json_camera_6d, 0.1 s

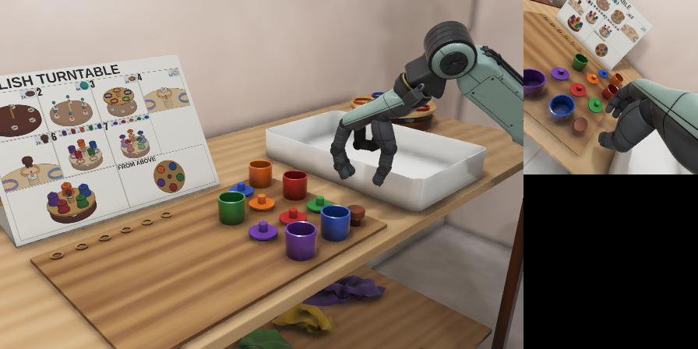R 186 -4 930, 1 92 39, -78 -24 58, 43, tips 20 25 149, 31 88 150, 8 88 150, -13 49 80. Base. Camera 1245, -1 -92 -38
{"arm": {"position": [0.186, -0.004, 0.930], "rotation": [-0.627, 0.309, -0.715, -0.779, -0.235, 0.581], "gripper": 0.043, "thumb": [0.020, 0.025, 0.149], "index": [0.031, 0.088, 0.150], "middle": [0.008, 0.088, 0.150], "ring": [-0.013, 0.049, 0.080]}, "base": [0.000, 0.000, 0.000]}

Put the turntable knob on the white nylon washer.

{"arm": {"position": [0.173, 0.017, 0.903], "rotation": [-0.600, 0.309, -0.738, -0.800, -0.220, 0.558], "gripper": 0.043, "thumb": [0.019, 0.025, 0.149], "index": [0.030, 0.087, 0.150], "middle": [0.008, 0.087, 0.150], "ring": [-0.013, 0.049, 0.080]}, "base": [0.000, 0.000, 0.000]}
